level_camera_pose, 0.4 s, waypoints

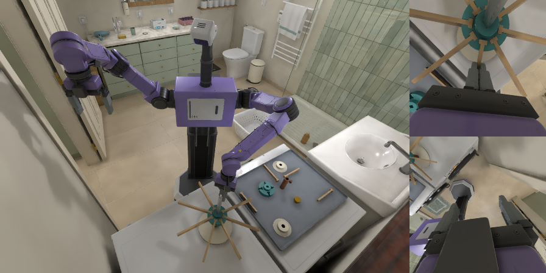R -371 441 567, 0 100 0, -100 0 -4, 94. L 118 878 475, -10 95 -29, -95 0 32, 7. Base. Camera 1022, 3 70 71, 100 -4 0
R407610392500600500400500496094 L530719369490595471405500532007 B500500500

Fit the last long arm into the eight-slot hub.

L530720369490595471405500532000
